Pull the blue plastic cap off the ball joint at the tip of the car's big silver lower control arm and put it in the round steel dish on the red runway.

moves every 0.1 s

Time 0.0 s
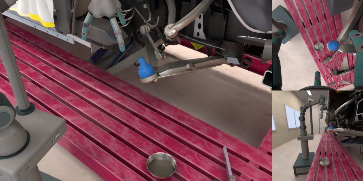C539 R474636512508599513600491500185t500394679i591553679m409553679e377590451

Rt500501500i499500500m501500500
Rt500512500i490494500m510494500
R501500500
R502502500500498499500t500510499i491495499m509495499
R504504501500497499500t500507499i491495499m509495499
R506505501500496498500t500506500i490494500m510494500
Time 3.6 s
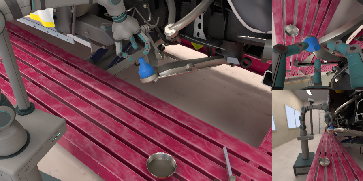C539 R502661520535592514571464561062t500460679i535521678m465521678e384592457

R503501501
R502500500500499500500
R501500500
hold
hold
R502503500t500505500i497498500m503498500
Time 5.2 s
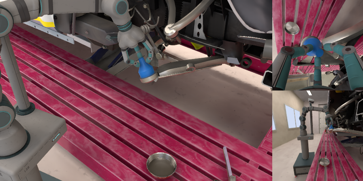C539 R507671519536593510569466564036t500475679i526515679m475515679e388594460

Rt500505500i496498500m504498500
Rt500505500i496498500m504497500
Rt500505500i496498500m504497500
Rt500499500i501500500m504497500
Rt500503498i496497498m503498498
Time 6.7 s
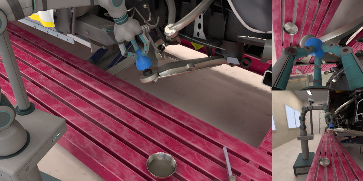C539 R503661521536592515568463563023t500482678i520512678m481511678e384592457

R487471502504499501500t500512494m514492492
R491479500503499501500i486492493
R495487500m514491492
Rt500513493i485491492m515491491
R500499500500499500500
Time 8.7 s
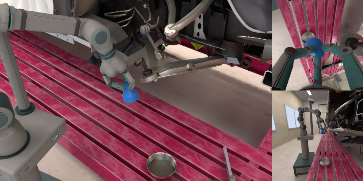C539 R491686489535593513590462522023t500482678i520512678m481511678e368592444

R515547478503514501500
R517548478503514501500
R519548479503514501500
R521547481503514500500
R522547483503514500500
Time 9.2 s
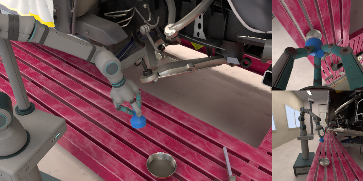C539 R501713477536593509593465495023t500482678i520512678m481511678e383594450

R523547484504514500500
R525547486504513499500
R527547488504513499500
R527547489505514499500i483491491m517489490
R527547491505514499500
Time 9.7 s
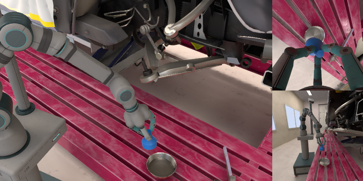C539 R515740470537593507589467468023t500482678i520512678m481511678e405604456

R526547493505513499500
R525545494505512499500
R522540495504511498500
R519535497504509498500
R514526498503507499500
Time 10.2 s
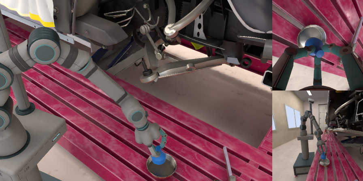C539 R527762467539592507580470448023t500482678i520512678m480511678e424618460

R510517499502505499500
R505509500501503499500
R502505500
hold
hold
hold
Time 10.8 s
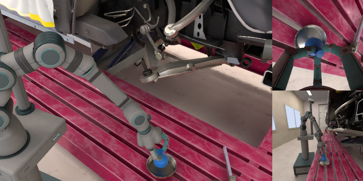C539 R529766467540591506577470444023t500482678i520512678m480511678e428623460

hold
R501504500
R502509501i484490491m517489489
R503518501
R503524502
R501523501
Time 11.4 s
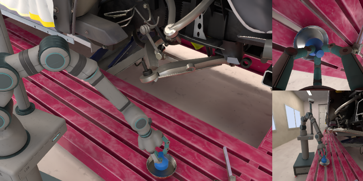C539 R530774467540592506577470444023t500482678i520512678m481511678e431628461

R501516501
R500510500
R500505500
hold
hold
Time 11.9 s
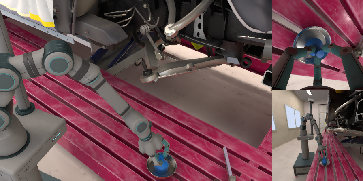C539 R531778467540591506577470444023t500482678i520512678m481511678e433631461

Rt500511495i488492494m513492493
R499501499t500504498i496497498m505497498
R499500499t500499500i501500500m499500500
R499499500t500497500i503501500m497501500
R499498500t500495500i504502500m496502500
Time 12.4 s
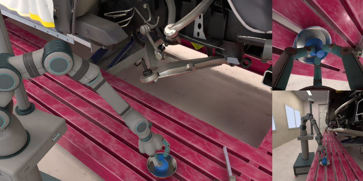C539 R531778467540591506577470444027t500480679i522514678m479512679e433631461

R498495500t500479500i515508500m485509500
R495487499t500476500i517509500m484510500
R491478498t500482500i512506500m488507500
R483471498t500493500
R474469497
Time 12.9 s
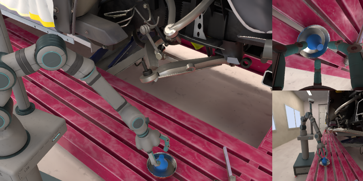C539 R527771467540591507577470444066t500457679i537522678m463521678e427623460

R470473496
R470479496
R478487497
R489494498
R496499499
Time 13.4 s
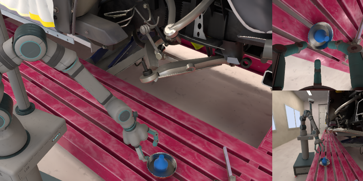C539 R513759465540591506577470444067t500456679i538522678m463521679e414614457

hold
hold
hold
hold
hold
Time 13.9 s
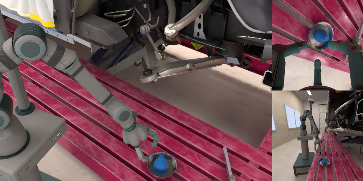C539 R513759465540591506577470444067t500456679i538522678m463521679e414614457

hold
hold
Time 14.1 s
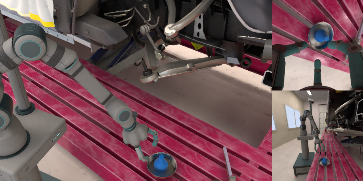C539 R513759465540591506577470444067t500456679i538522678m463521679e414614457

hold
hold
hold
hold
hold
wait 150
done
